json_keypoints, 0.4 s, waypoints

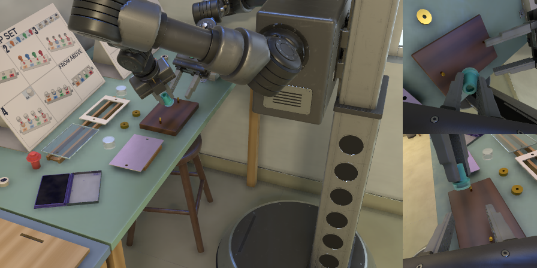R 388 61 76, 14 81 -57, 99 -17 0, 50. L 396 138 99, -9 -50 -86, -66 -62 43, 21. Base. Camera -150 1173 781, 32 -75 -57, -93 -37 -3
{"right": {"points": [371.9, -35.6, 144.7, 353.6, 67.2, 75.9, 422.7, 55.5, 75.7]}, "left": {"points": [407.5, 198.4, 202.4, 382.8, 125.8, 107.8, 409.8, 151.0, 90.3]}, "base": [0.0, 0.0, 0.000]}

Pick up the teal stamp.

{"right": {"points": [371.6, -35.3, 145.0, 353.2, 67.4, 76.1, 422.3, 55.8, 76.0]}, "left": {"points": [410.2, 189.6, 198.5, 391.9, 115.6, 105.3, 405.1, 127.4, 95.5]}, "base": [0.1, 0.0, 0.000]}
